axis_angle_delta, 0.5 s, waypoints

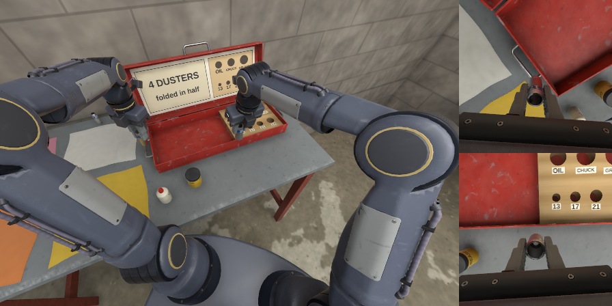R 492 122 142, 19 18 -97, 68 -74 0, 28. L 365 442 139, -1 0 -100, -3 -100 0, 23. Base. Camera 44 23 591, 59 18 -79, 29 -96 0

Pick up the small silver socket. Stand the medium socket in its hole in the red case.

right position: 15.2 -5.1 -1.1; rotation: 0.00 0.01 -1.00 14.0; gripper: 0.0
left position: 4.9 -7.0 -0.1; rotation: -0.16 0.18 -0.97 0.6; gripper: 0.1
base: 0.0 0.0 0.0
